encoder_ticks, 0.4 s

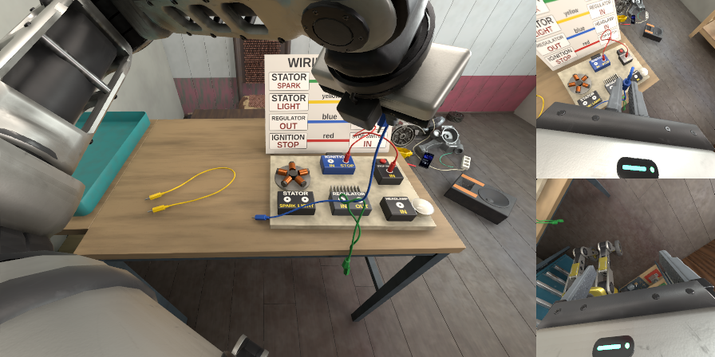R joints 157 82 -121 122 -63 115 -136, 280 -350 324, 0 0 -100, 0 -100 0, 110. L joints 107 30 -78 129 66 -92 84, 411 29 331, 71 -20 -67, -26 -96 0, 12. Torso joints 398. Base. Head 29 46. Camera 111 39 473, 61 33 -72, 48 -88 0
3833,2982,674,3436,1336,3359,499,110,3261,2385,1162,3519,2803,1001,2999,12,398,0,0,2048,2374,2569

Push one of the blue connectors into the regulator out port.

3833,2981,674,3436,1336,3359,499,110,3283,2394,1194,3513,2845,986,2982,0,398,0,0,2048,2374,2569
